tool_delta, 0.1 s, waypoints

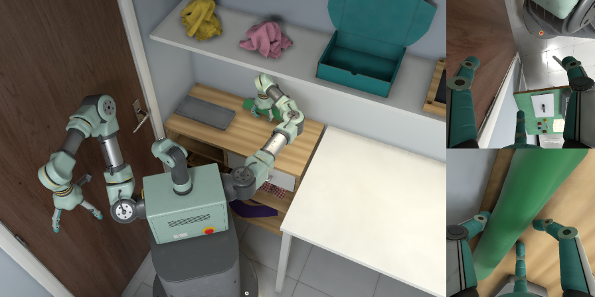R 131 1559 1427, 4 100 8, -47 9 -88, 69, tips 0 -63 147, 28 16 147, -28 16 147. L -561 1233 708, -7 100 2, 98 7 -17, 142, tips 0 82 147, 71 -41 147, -71 -41 147. Base. Camera 1579, -4 79 62, 100 5 0

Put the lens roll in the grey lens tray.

R500500500500500500499t500500500i500501500m499501500 L500500500500501499500 B500500500
